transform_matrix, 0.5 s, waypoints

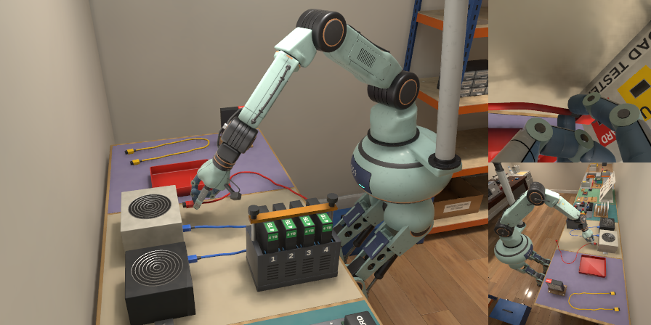R 621 157 53, 48 -15 -87, 88 12 46, 16, tips 0 28 102, 9 2 145, -10 2 145. Base. Camera 693 1175 757, -17 -85 -49, -98 21 -2
matrix: -0.033 0.879 0.475 0.621 0.982 0.118 -0.149 0.157 -0.187 0.462 -0.867 0.053; gripper: 0.016; thumb: 0.000 0.028 0.102; index: 0.009 0.002 0.145; middle: -0.010 0.002 0.145
base: 0.000 0.000 0.000

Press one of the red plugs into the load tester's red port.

matrix: 0.002 0.906 0.424 0.630 0.979 0.085 -0.186 0.156 -0.205 0.415 -0.886 0.055; gripper: 0.027; thumb: 0.000 0.029 0.103; index: -0.018 -0.002 0.128; middle: 0.018 0.000 0.128
